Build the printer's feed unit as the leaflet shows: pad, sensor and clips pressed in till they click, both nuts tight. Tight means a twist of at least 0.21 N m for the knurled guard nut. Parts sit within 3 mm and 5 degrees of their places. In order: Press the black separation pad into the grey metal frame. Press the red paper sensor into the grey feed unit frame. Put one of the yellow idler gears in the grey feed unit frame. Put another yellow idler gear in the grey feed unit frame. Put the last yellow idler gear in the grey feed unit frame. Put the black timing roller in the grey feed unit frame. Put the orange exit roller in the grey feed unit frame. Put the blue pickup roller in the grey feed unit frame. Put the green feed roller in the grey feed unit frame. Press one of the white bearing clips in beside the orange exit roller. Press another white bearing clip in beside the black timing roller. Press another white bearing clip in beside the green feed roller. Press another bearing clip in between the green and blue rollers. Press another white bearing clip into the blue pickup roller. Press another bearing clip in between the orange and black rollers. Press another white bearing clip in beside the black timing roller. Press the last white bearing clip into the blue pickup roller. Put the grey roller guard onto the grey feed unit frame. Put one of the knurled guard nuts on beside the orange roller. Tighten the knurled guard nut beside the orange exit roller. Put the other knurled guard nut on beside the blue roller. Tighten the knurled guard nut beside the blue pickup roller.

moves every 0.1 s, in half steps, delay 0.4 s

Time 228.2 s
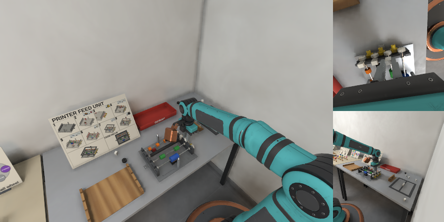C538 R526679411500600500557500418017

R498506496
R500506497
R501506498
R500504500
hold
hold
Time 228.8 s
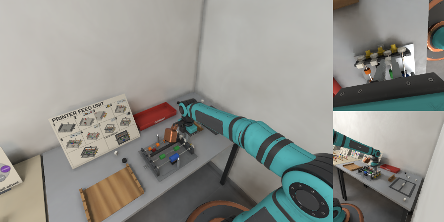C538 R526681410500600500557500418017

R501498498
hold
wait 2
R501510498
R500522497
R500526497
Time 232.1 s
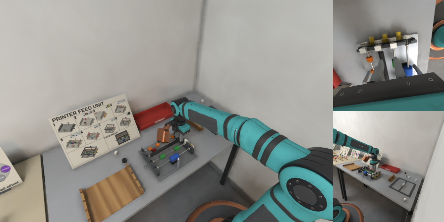C538 R513678409500600500563500423027

R354508481499466502500
R354510481499466502500
R354512481500468503500
R354514481500468503500
R354514481499468502500
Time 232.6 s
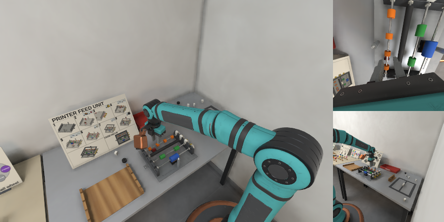C538 R479679405501600500582499442027

R355516483499466502500
R362520483499468502500
R377524486500472503500
R411530491500482503500
R446532493
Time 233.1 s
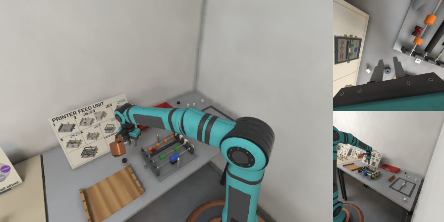C538 R444682401501600500594499465027

R478522497
hold
R500500500
hold
hold
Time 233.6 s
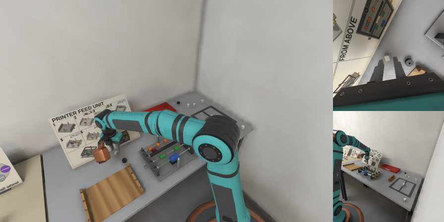C538 R422689399500600500598500480027

hold
hold
R503498502
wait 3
R502510501500496500500
R502520501500492500500
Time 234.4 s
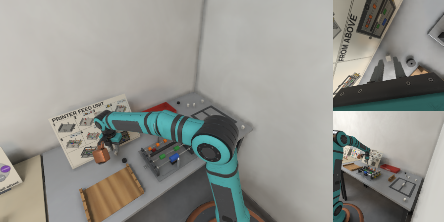C538 R422689399500600500598500480027

R500528500
R501526498
R501516498
R503508500
hold
hold
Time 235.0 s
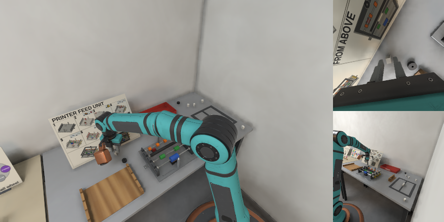C538 R422692399500600500599500483027

hold
R501498498500500500473
hold
hold
R502496501
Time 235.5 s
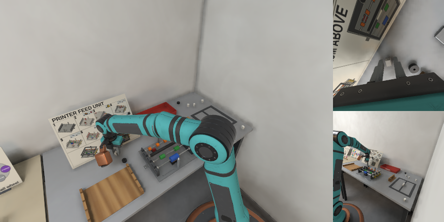C538 R422696399500600500599500484027

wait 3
R515480493500498500500
R531460488500492500500
R569444473500476500500
R599442460500460500500
R625446452500448500500
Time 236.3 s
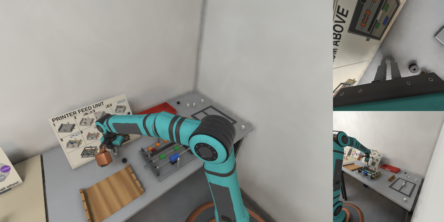C538 R422695399500600500599500484013

R634450446500444500500
R637458446500442497500
R638462444500444497500
R633472448500446497500
R621482451500450497500
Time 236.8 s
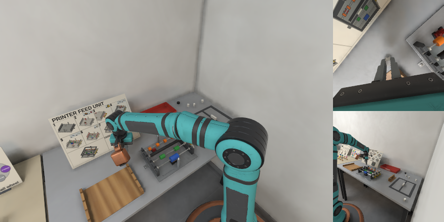C538 R441684391499600500599501511013

R589500465500464497500
R555514478500480497500
R526516491
R511508495500498500500
hold
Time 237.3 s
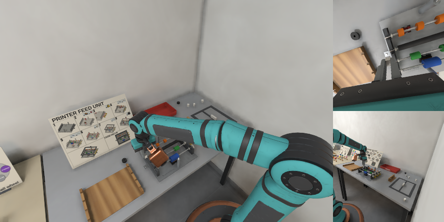C538 R471677379500600500585500552013

hold
hold
R502502497
R503506495
R505508493
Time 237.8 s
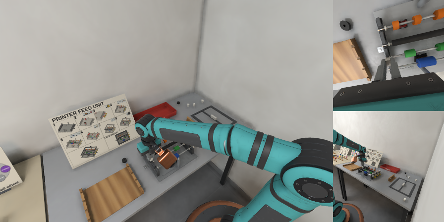C538 R476680377500600500582500557013

R505508493
R502506497
R501506498
hold
hold
hold
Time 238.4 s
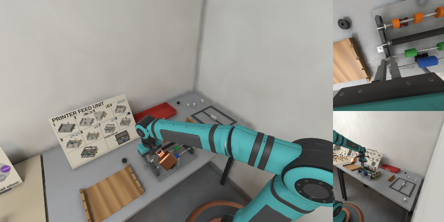C538 R476681377500600500582500557013

R502510501
R503522500
R501526498
R501524498
hold
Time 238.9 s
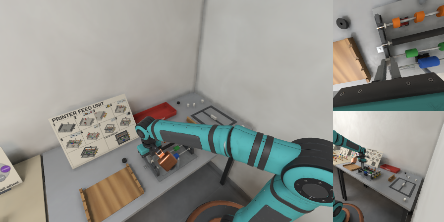C538 R476683376500600500582500557013

R502520501
R502508501
R502496501
R502492501
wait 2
R502496501
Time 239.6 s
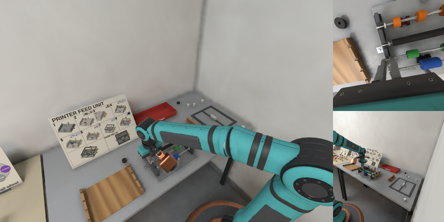C538 R476684376500600500582500557013

R502498501500500500510
hold
hold
R501498498
hold
hold
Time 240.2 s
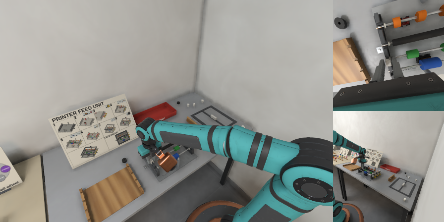C538 R476684377500600500582500557023

hold
hold
R502500497
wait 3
R501480498
R502464504
R513460526502502501500
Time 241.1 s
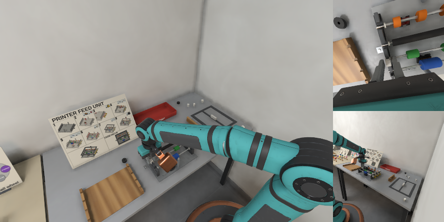C538 R477685376500600500582500557023

R528470557500506500500
R544484590500514500500
R554490614500520500508
R561494627501522498500
R564498631501524498500
R562500633503524500500
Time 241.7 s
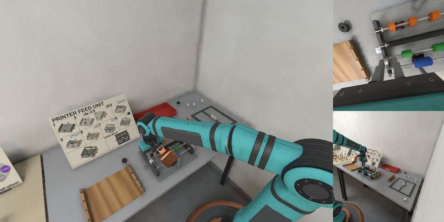C538 R479679381500600500583500556023

R564502631503524500500
R564502631503524500500
R564504631501524498500
R564504631501524498500
R562504633501524498500
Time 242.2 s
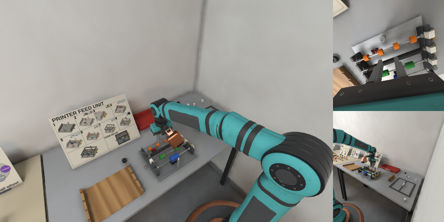C538 R490678406500600499591501542031

R562504630503524500500
R562506630503524500500
R562508630503524500500
R561508632501524498500
R561508632501524498500
